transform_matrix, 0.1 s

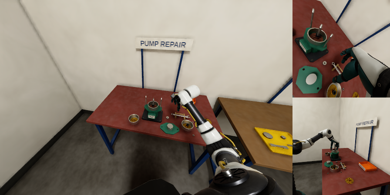R 507 -467 209, 0 -1 -100, 98 -21 0, 70, tips 15 -2 125, 24 98 126, 6 68 125, -10 40 66, -22 39 59. Base. Camera 71 -39 733, 73 -30 -62, -38 -92 0
matrix: 0.206 0.979 -0.002 0.507 0.979 -0.206 -0.007 -0.467 -0.007 -0.001 -1.000 0.209; gripper: 0.070; thumb: 0.015 -0.002 0.125; index: 0.024 0.098 0.126; middle: 0.006 0.068 0.125; ring: -0.010 0.040 0.066; little: -0.022 0.039 0.059
base: 0.000 0.000 0.000

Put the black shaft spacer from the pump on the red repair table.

matrix: 0.205 0.979 -0.004 0.542 0.979 -0.205 -0.007 -0.436 -0.007 -0.003 -1.000 0.246; gripper: 0.059; thumb: 0.015 0.007 0.124; index: 0.024 0.088 0.125; middle: 0.006 0.065 0.126; ring: -0.010 0.040 0.067; little: -0.021 0.039 0.059
